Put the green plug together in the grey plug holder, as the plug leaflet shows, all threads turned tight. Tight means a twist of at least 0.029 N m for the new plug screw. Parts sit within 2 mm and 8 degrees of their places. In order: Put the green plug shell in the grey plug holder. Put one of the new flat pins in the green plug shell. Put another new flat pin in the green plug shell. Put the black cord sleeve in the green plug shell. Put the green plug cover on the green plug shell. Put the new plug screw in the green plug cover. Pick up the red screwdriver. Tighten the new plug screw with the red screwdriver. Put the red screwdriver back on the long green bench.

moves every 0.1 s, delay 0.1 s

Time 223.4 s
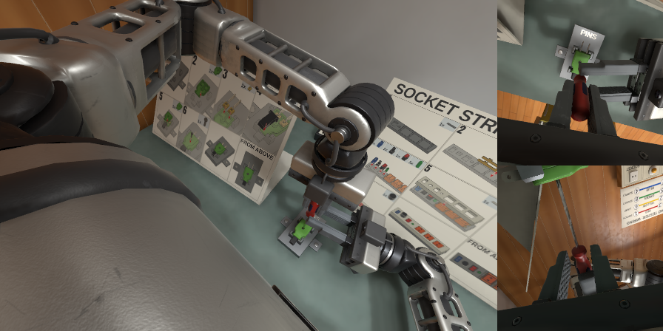C553 R528604302412484545455501411026e563597208 L529600301500600499573500431017e473536347 E546553

L500502501500557500500
L500502501500558500500
L500502501500558500500
L500502501500558500500e502493500
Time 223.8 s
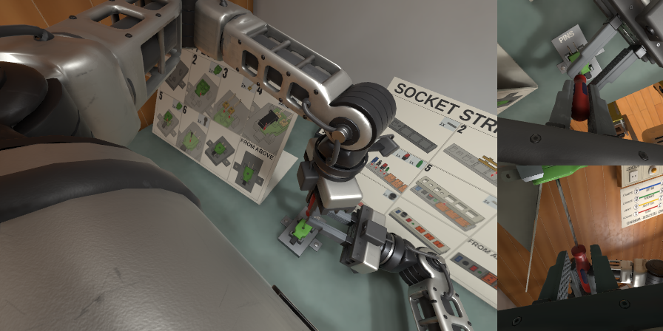C553 R528604302412484545455501411026e563597208 L529599301499600500497500400017e474533347 E546553

L500502501500558500500
L501502501500557500500
L501502501500557500500
L501502501500557500500
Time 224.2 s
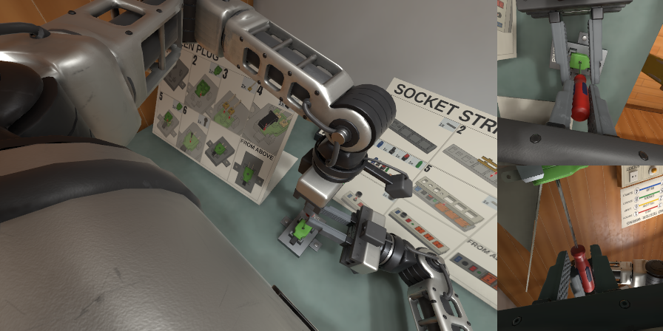C553 R528605302412484545455501411026e563597208 L529600302499600501423500436017e475531347 E546553

L501502501500558500500
L501502501500558500500e502493500
L501502501500557500500
L501502500500557500500
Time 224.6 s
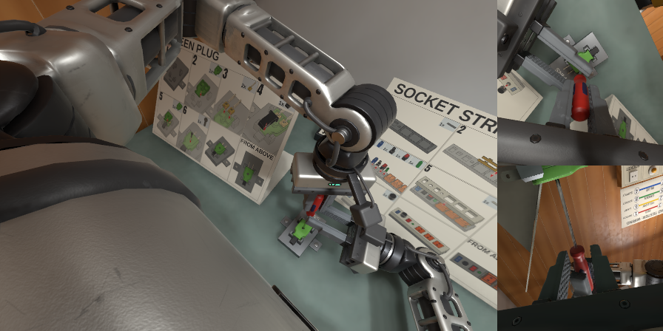C553 R528604302412484545455501411026e563597208 L529599302500600501401499515017e476529347 E546553

L501502500500558500500
L501502500500558500500
L501502500500557500500e501494500
L501502500500557500500
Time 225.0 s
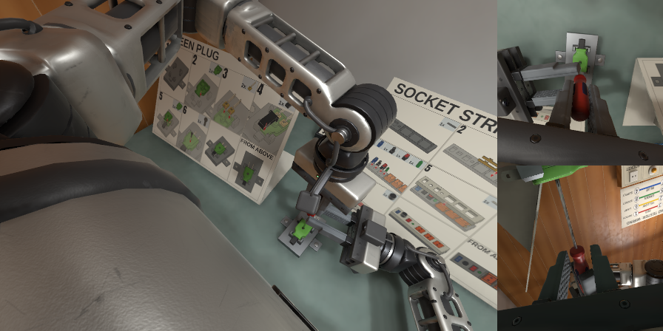C553 R528604302412484545455501411026e563597208 L529599302500600501446499584017e476528347 E546553

L501502500500558500500
L501502500500558500500
L500502500500554500500
L500502500500534499500
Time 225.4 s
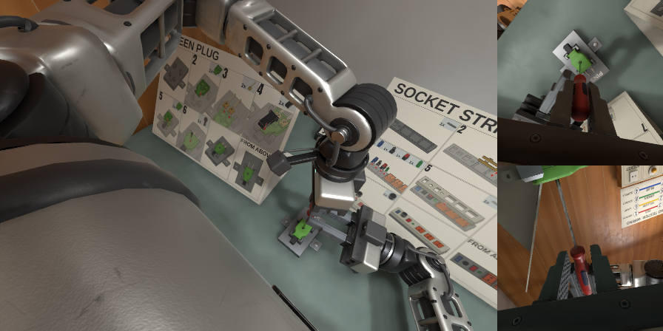C553 R528604302412484545455501411026e563597208 L529599301500600500526500596017e477525347 E546553

L500502500500513499500
hold
hold
R500500500500500500474
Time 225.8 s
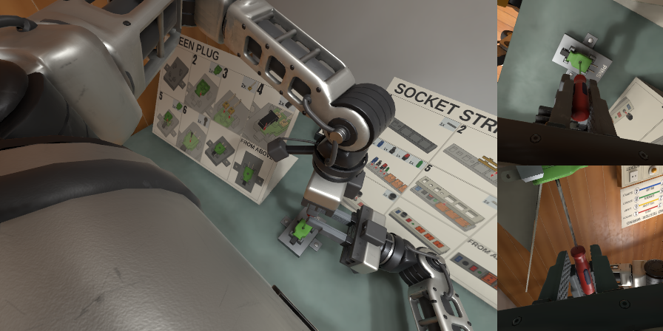C553 R528604302412484545455501411026e563597208 L529599301501600500546500589017e476525347 E546553

hold
hold
hold
L501502501500499500510
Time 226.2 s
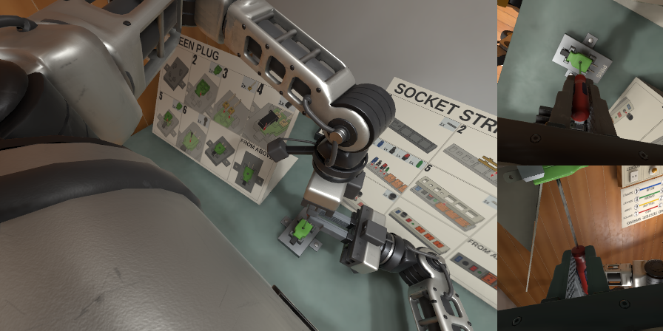C553 R528604302412484545454501411014e563597208 L529599301501600500546500589017e476525347 E546553

hold
hold
L500500499
L500499499500496500500
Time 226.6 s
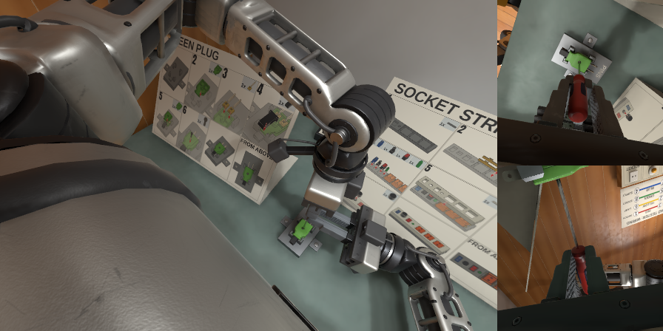C553 R528604302412484545455501411014e563597208 L529600301501600500545500589027e476525347 E546553

L500499500500477500500e500499500
L500500501500456500500
L500500501500445499500
L500500501500443499500e499501500
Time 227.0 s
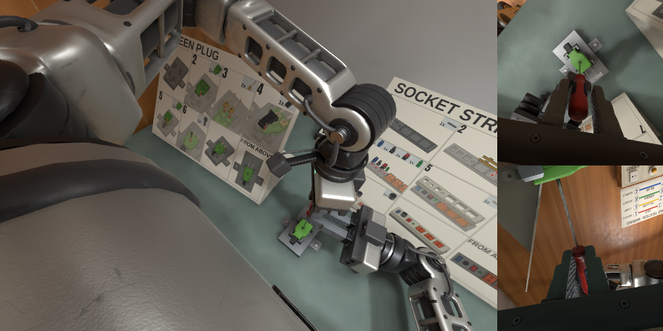C553 R528604302412484545455501411014e563597208 L529600301501600500503500600027e476525347 E546553

L500500501500443500500
L500500500500442500500
L499500500500442500500
L499500500500443500500
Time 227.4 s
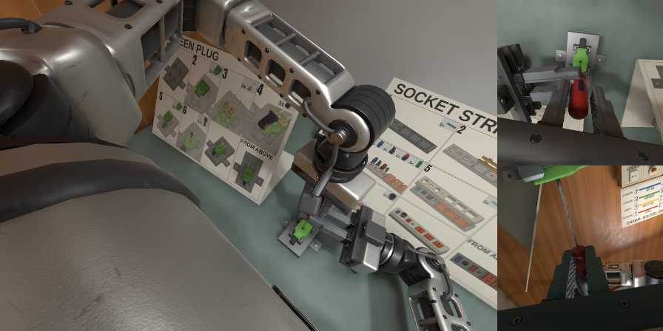C553 R528604302412484545455501411014e562597208 L529600302501600501427500568027e476527347 E546553

L499500501500443500500
L499500500500443500500e499504500
L499500500500443500500
L500500500501443500500
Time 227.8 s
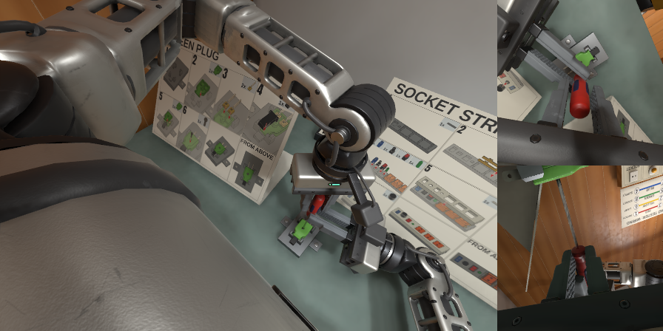C553 R528604302412484545455501411014e563597208 L529600302500600501400500491027e475529347 E546553

L500500500500442500500e499503500
L500500499500442500500
L499500499500443500500
L499500499501443500500
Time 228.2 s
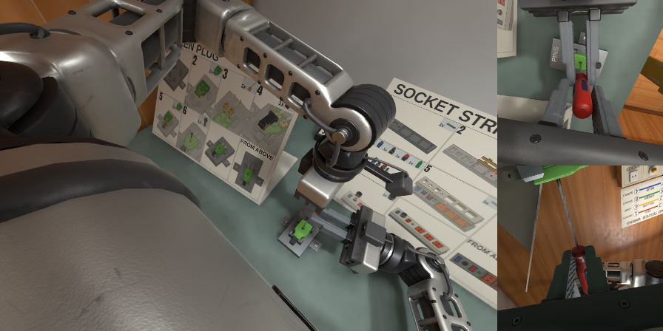C553 R528604302412484545455501411014e563597208 L529600302499600500441499419027e475531347 E546553

L500500500501443500500e499505500
L500500499500443500500
L500500499500443499500
L500500499500443500500e500503499
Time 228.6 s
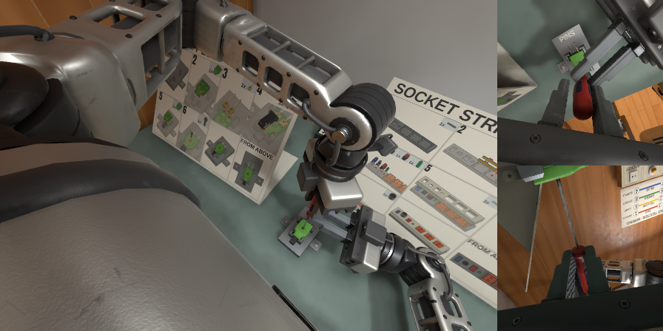C553 R528604302412484545455501411014e563597208 L528600301499600499521499402027e474534347 E546553

L500500499500442500500
L501500500501442500500
L501500500501443500500
L501500499500443500500e501504499
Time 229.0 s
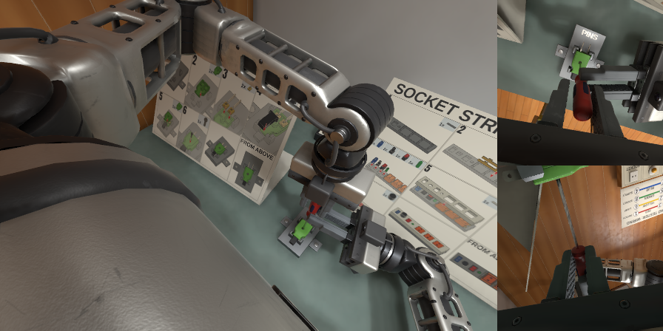C553 R528604302412484545455501411014e563597208 L529600301500600499587500451027e473536347 E546553

L501500500500443500500
L501500500500447500500
L500500500500466500500
L500500500500487500473
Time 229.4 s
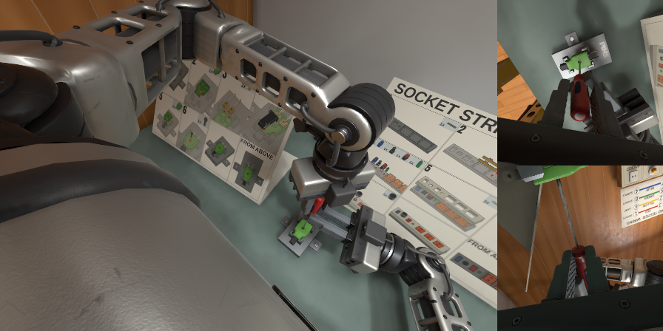C553 R528604302412484545455501411014e563597208 L529600301500600499596500527027e473538347 E546553

hold
hold
hold
R500500500500500500512
hold
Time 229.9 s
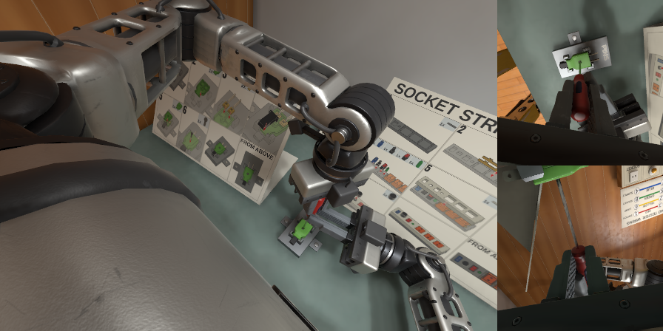C553 R528604302412484545454501411014e563597208 L529600301500600499595500531017e473539347 E546553

hold
hold
L500500500500504500500
L500501500500523500500
